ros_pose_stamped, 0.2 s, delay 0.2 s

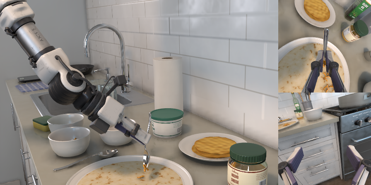R 571 -316 923, 85 52 -9, 50 -85 -16, 96. L 734 260 1021, 65 38 -66, 73 -55 40, 5. Camera 997 -434 1313, -35 91 -23, 94 35 -5
right_pose: {position: {x: 0.5707, y: -0.3155, z: 0.9230}, orientation: {x: -0.724, y: -0.143, z: -0.633, w: 0.235}}
right_gripper: {position: 0.0960}
left_pose: {position: {x: 0.7344, y: 0.2596, z: 1.0208}, orientation: {x: 0.777, y: 0.475, z: 0.413, w: 0.006}}
left_gripper: {position: 0.0050}

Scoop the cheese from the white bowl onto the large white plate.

left_pose: {position: {x: 0.7388, y: 0.2608, z: 1.0207}, orientation: {x: 0.777, y: 0.514, z: 0.362, w: -0.029}}
left_gripper: {position: 0.0000}
